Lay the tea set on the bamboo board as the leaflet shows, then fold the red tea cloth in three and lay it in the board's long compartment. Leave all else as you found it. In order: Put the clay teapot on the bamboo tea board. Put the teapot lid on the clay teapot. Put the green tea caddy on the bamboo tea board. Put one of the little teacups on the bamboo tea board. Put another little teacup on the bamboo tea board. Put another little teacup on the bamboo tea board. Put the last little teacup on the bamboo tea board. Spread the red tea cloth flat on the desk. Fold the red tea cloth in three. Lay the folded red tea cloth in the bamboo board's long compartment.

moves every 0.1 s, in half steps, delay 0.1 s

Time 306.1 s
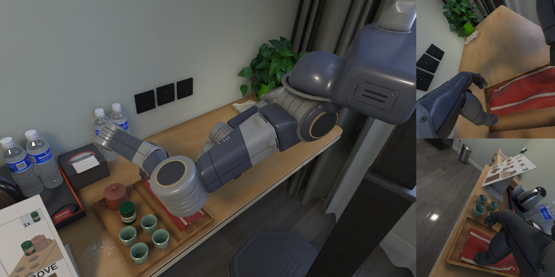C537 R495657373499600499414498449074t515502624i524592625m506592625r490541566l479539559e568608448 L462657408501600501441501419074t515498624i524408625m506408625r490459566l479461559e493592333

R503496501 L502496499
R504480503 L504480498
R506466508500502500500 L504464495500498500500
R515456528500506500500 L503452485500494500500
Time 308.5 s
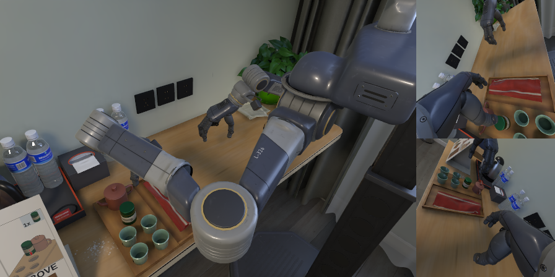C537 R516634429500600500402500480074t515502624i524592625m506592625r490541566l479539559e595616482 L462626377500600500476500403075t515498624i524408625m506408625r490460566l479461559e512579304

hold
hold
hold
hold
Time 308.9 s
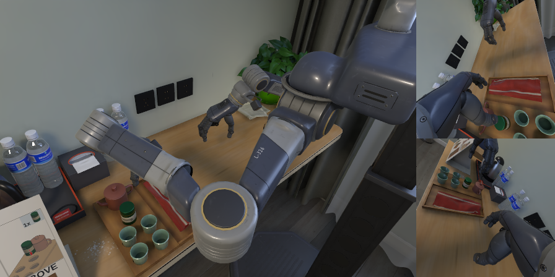C537 R516634429500600500402500480074t515502624i524592625m506592625r490541566l479539559e595616482 L462626377500600500476500403075t515498624i524408625m506408625r490460566l479461559e512579304

done
